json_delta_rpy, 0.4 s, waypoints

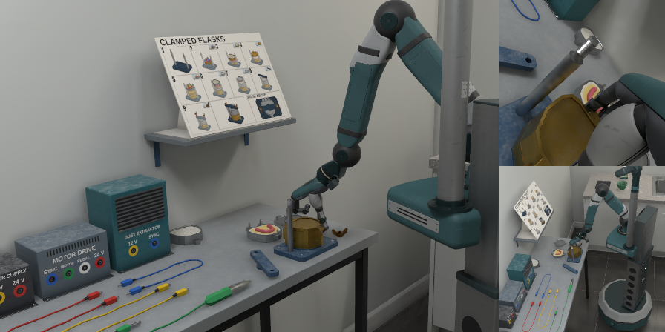R 392 283 78, 3 -1 -100, 76 65 2, 71, tips 15 -12 123, 15 103 125, 6 44 73. Base. Camera -972 971 615, 91 -35 -23, -37 -93 -4

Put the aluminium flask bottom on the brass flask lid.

{"arm": {"position": {"x": 33.1, "y": 15.2, "z": 28.5}, "rotation": {"roll": -0.2, "pitch": 0.0, "yaw": -0.2}, "grip": 0.74, "thumb": {"thumb_x": 0.2, "thumb_y": -0.2, "thumb_z": 0.1}, "index": {"index_x": 0.7, "index_y": 3.7, "index_z": -1.0}, "middle": {"middle_x": 0.0, "middle_y": 0.3, "middle_z": 0.6}}, "base": {"forward": 0.6, "left": 0.0, "turn_left": 0.1}}
